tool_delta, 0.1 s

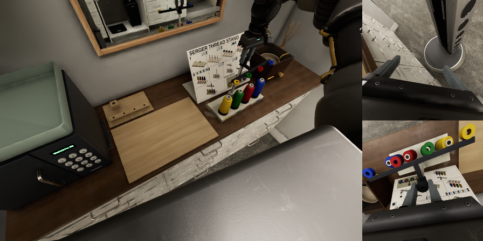R 303 445 634, 0 100 0, -88 0 -47, 28. L -214 711 -77, 65 75 17, -39 51 -77, 110. Base. Head -22 57. Camera 1621, 0 84 54, 100 0 0

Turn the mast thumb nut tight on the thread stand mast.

R500500501500500500511 L500500500 B500500500 E501500
